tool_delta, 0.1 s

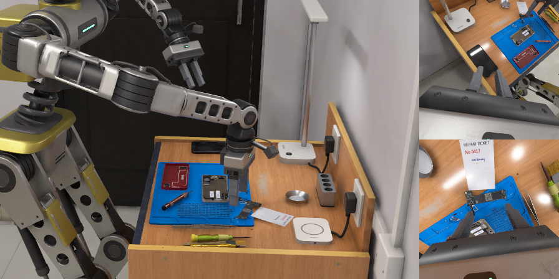R 92 777 1529, 1 100 0, -32 0 -95, 70. L -23 634 1960, 41 79 -46, -75 0 -66, 28. Base. Camera 825, 1 38 92, 100 -3 0

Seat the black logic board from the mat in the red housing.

R511504505500499502500 L500500500
